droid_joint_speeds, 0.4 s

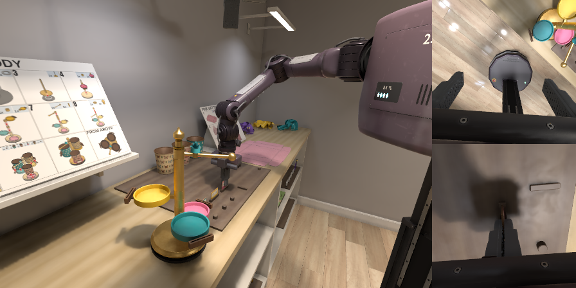R joints 87 68 -121 97 -57 -5 62, 412 -392 42, 0 -1 -100, -82 58 0, 1. L joints 154 8 -137 79 -79 66 140, 499 116 521, 0 0 -100, 0 -100 0, 110. Torso joints 842. Base. Camera 557 398 443, -12 -95 -29, -99 12 4

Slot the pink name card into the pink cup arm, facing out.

[0.22, 0.06, 0.05, 0.16, -0.26, 0.04, -0.15, 1.00, 0.00, -0.01, -0.01, -0.01, 0.00, 0.01, -0.01, 0.00, -0.001, 0.000, 0.000, 0.000]
